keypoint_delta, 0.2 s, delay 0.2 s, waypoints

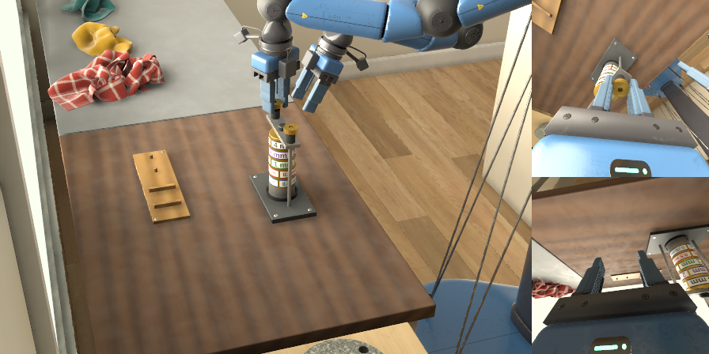R 91 895 1684, -43 89 -16, 34 0 -94, 60. L 22 820 1528, 0 100 0, 73 0 68, 29. Base. Camera 1028, 0 55 83, 100 0 0

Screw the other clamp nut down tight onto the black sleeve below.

R499500500501501499502500500 L499500499485499472517499527 B500500500
